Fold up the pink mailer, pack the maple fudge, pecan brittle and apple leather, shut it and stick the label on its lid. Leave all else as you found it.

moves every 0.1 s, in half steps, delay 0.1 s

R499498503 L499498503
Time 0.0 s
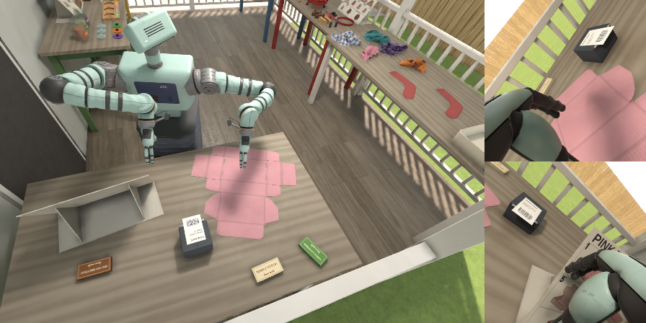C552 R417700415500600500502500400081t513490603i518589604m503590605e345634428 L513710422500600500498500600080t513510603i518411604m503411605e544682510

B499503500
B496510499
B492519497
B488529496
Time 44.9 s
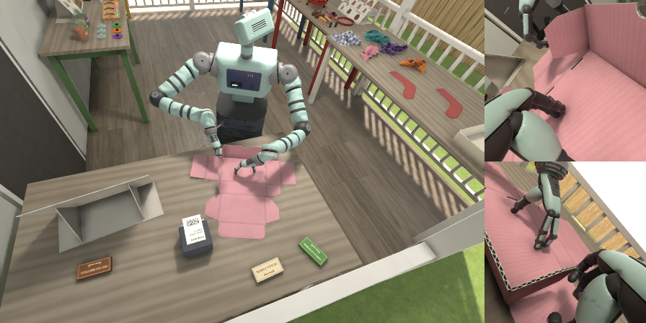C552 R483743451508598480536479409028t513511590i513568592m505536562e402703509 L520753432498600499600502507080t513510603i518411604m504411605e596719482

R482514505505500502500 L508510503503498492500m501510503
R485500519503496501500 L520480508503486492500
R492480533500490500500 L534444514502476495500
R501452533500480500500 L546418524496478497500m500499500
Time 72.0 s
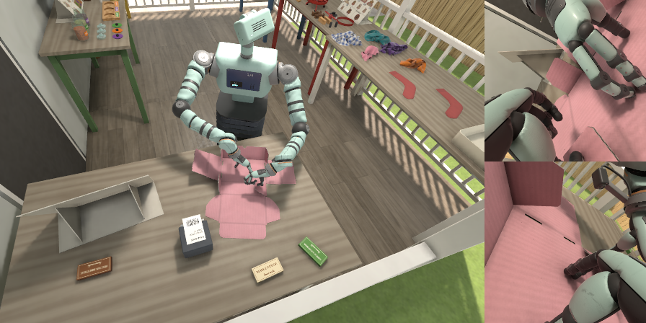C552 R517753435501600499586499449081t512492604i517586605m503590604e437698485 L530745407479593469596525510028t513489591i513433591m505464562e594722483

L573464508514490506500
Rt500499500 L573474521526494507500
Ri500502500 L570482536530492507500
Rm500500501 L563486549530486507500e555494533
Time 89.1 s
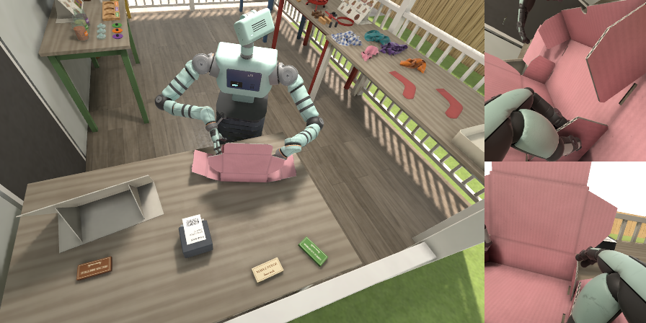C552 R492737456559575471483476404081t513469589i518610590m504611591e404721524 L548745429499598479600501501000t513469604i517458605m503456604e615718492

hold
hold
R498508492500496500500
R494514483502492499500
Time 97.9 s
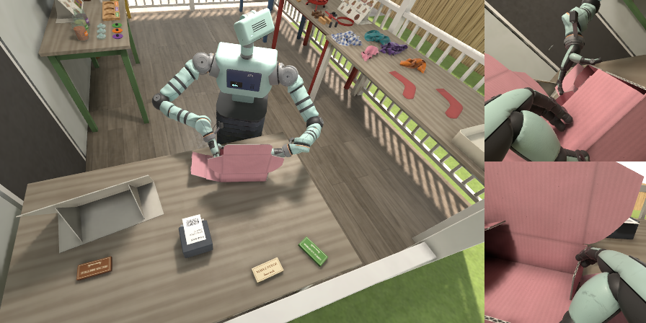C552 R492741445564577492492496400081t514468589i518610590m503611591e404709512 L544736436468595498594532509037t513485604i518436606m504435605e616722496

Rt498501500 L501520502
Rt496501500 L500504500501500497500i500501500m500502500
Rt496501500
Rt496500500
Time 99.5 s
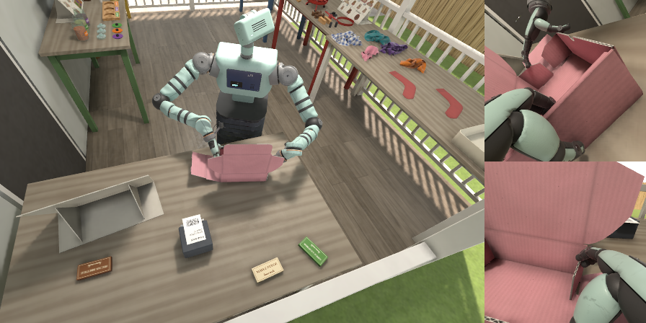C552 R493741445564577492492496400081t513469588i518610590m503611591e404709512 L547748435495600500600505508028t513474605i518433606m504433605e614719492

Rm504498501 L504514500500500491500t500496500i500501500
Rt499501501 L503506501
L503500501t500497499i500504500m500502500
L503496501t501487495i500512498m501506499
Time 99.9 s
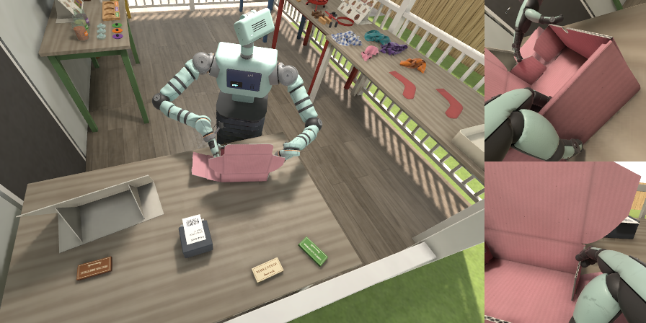C552 R493741445564577492492496400081t513469588i518610590m503611591e404709512 L547750435499600500600501508027t513471605i518432606m503431605e613719492

Ri495498502 L501494502t503477489i500519496m501510498
L501492502t503475487i499522495m500512497
Lt503475488
Ri495498501 Lm500510498
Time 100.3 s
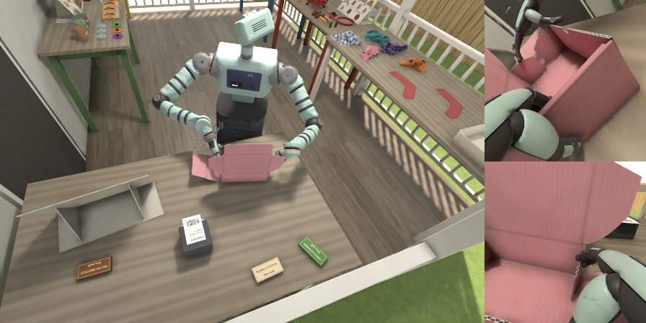C552 R493741445564577492492496400081t512469589i518610590m503611591e404709512 L547750435500600500600500508021t513468604i518435605m504434605e614719492

L498500501i500517496
Ri495498500 L498504501m500505499
Rt500500501 L498504501t504476488i500515496m500506499
Ri495499500m504499500
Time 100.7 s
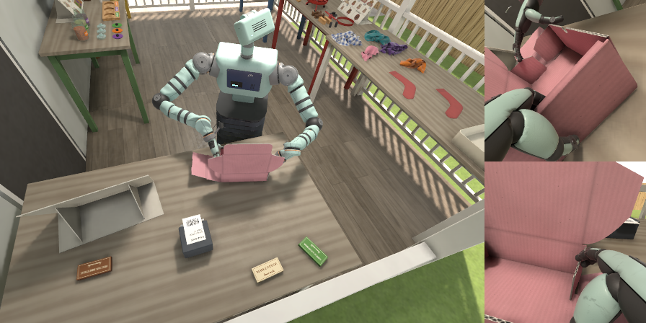C552 R493741445564577492492496400081t512469589i518610590m504611591e404709512 L548750435500600500600500508012t513465603i518441604m503440604e614719492

Rt501500500
Lt503478489i499514496m500506499
hold
L497498504
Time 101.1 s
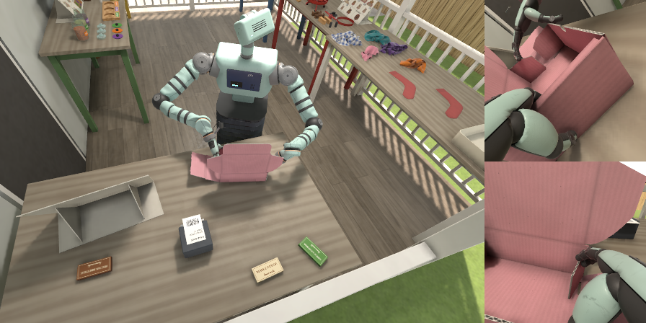C552 R493741445564577492492496400081t513469589i518610590m504611590e404709512 L548751435500600500600500508004t513460602i517444604m503443604e614719492

Rm504498501 Li500514496m501506498
Rt500499499
L498494501
L498492501
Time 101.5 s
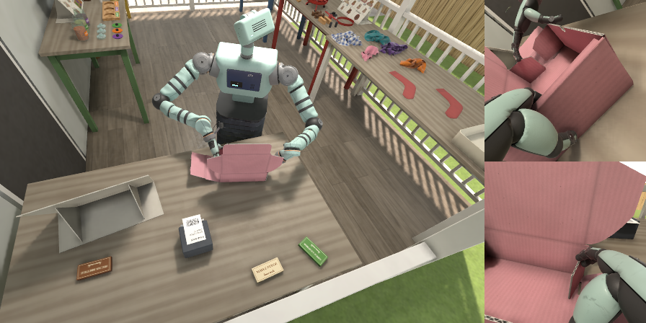C552 R492741445564577492492496400081t513469589i518610590m504611590e404709512 L548750435500600500600500508004t513460602i518444604m504443604e614719492

Rm503498502 L498492501
L498492501
hold
L499500503
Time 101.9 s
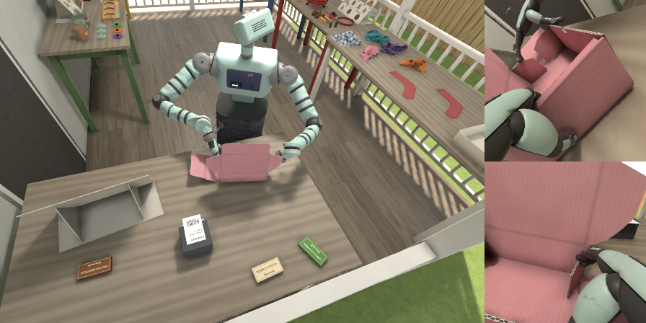C552 R492741445564577492492496400081t513469588i518610590m504611591e404709512 L547749435500600500600500508004t513460602i518444604m504443604e614718491

Rt501500500 L499506503
L498506501t502481490i499515495m500507497
hold
hold
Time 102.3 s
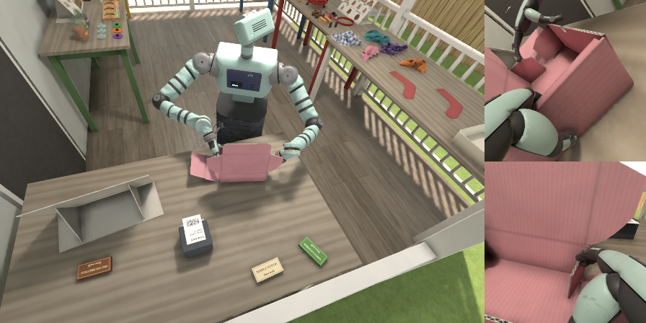C552 R493741445564577492492496400081t513469588i518610590m504611591e404709512 L547751435499600500600501508004t513461602i517445604m504444604e614719492

Rt500500501
Ri496498500
Ri499493505m500493505 L495502503t502485493i500511497m500505498
Ri500488509m500488509 L487510505t501488495i501508497m500503498
Rm500488509 L485514505499498498500t501491496i501506498m500502499
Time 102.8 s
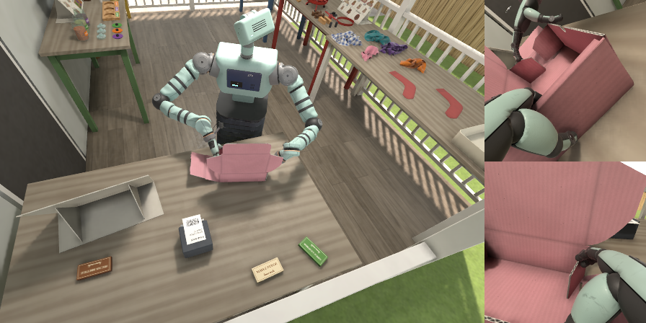C552 R493741445564577492492496400081t513468589i518609591m504608593e404709512 L547751435499600500600501508004t513461602i517445604m504444603e613719492

Ri499487509m500488508 L490520503t501492497i500504499
R496500502i499487508m500488507 L496522502t501493498i500503500m500501500
R491492505498500501500i498487507m500488505 L499520503t501493498i500502500
R488488506i499486505m500488503 L501520502i500501500m500499501
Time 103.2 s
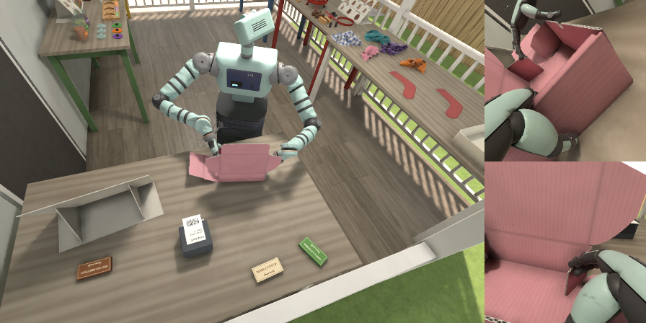C552 R492740445564577492492496400081t513468589i519595601m503594603e404709512 L545753436500600499600500509006t512464604i518446604m504445603e612720492

R485484505496498500500i499487503m500489502 Lt502490496i500502500m500498501
R480482501496496500500i500491501m500489500 L503514501i500501500
R476480497498494501500i500490500m500488500 L501506502
R473478491499492503500i500488500m500488500 L501502502t501491497
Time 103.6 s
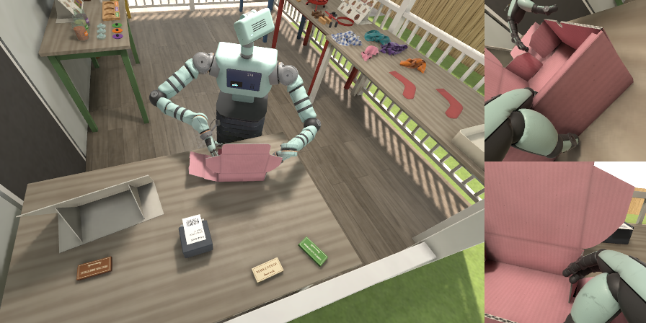C552 R487737446564577491495493400081t513468589i518579605m503578605e399704515 L545753436500600500600500509007t513464604i518446604m504443604e612720492

R470476489500488504500i500488500m500488500
R467476488500486504500t499501500i500496500m500495500
R464476487500488504500t499505504i500499500m500501500
R463476485500488504500t500502502i500498500m500498500
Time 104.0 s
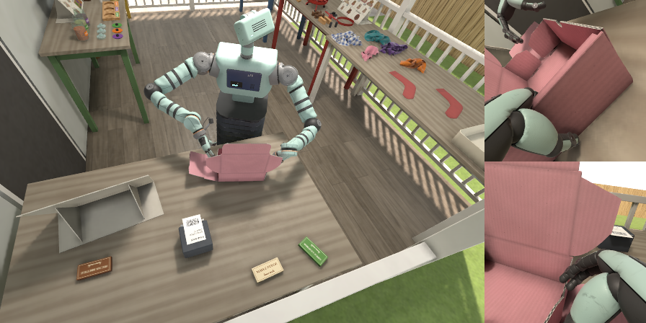C552 R480732443561579497505493400081t513469590i518570605m503569605e395693515 L545753436501600500600500509007t512464604i518445604m504443604e612720492

R463478485500486504500t500507506i500495500m500495500
R461482486500488504500t500509507m500495500
R461484486498488505500i500496500m500496500
R462486488496488506500 Lt501492497
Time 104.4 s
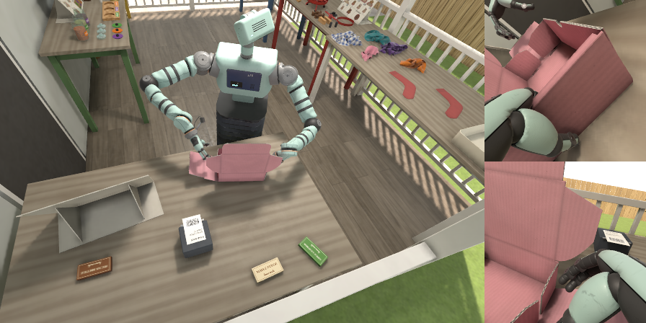C552 R471728439559581503515493401074t513478598i518565605m503565605e392684515 L545753436501600500600499509007t512464604i518445604m504443604e612720492

R461488489496490506500t500505502
R459492489496490504500t500508504
R458494488494490505500t500512505
R459498489494490505500t500511505
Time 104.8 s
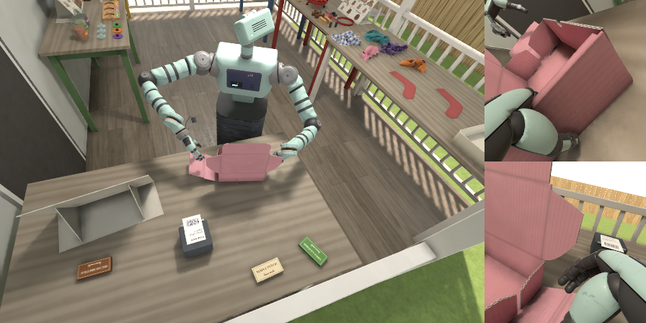C552 R462726437555584504523490403065t512486602i518564605m503563605e391682517 L545753436501600500600499509007t512464604i518445604m504443604e612720492

R460498491494490505500t500513503
R457498490495492507500t500510501
R457498490495492507500t500513500
R460498491494492505500t500510500
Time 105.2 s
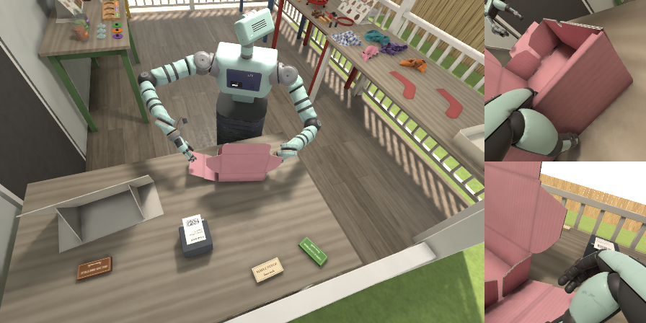C552 R452726434551586504530487406050t513501605i518564605m503563605e390684519 L545753436501600500600499509007t512464604i518445604m504443604e612720492

R461498490494492505500t500511500
R466498490496492504500t500503500i500499500
R470500493496494504500t500503500i500497500m500499500
R478498496497496504500i500500501m500501500
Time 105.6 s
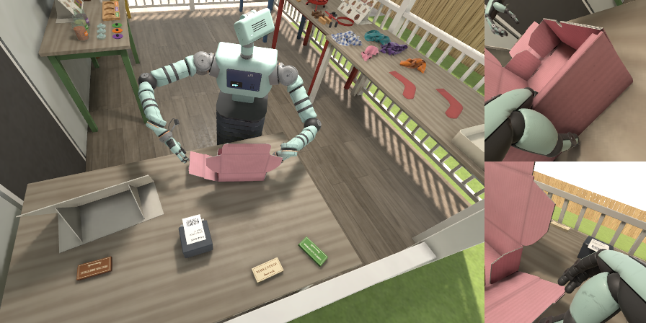C552 R445726432548588504536484408042t513509605i518563605m503563605e390685520 L545753436501600500600499509007t512464604i518445604m504443604e612720492

R491498500498498501500t500505500i500501500m500501500
Rt500505500m500501500
Rt500501500 L501502502501500502500
Rt500504500i500497500m500498500
